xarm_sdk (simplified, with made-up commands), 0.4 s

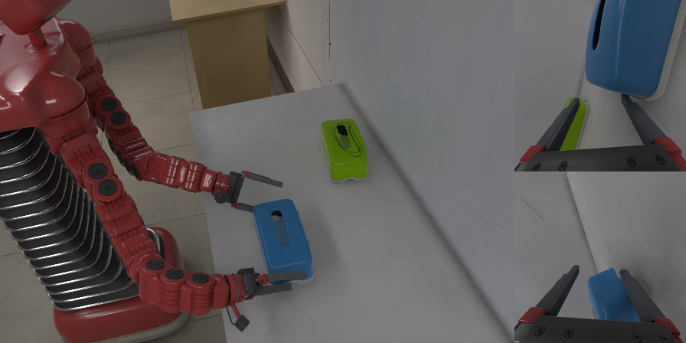R 617 -664 69, 94 13 -32, -34 34 -87, 80. L 632 -379 72, 89 -24 -38, -45 -31 -84, 80. Camera 486 -1340 1033, 9 75 -66, 98 -20 -10
right.set_servo_cartesian([616.8, -664.2, 69.3, -110.1, 21.3, -89.9])
right.set_gripper_position(847)
left.set_servo_cartesian([631.6, -379.4, 72.3, -114.5, -22.5, -95.5])
left.set_gripper_position(846)

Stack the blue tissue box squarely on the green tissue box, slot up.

right.set_servo_cartesian([618.7, -660.4, 86.4, -109.9, 22.0, -89.3])
right.set_gripper_position(850)
left.set_servo_cartesian([629.4, -382.1, 87.8, -114.6, -23.2, -95.8])
left.set_gripper_position(850)
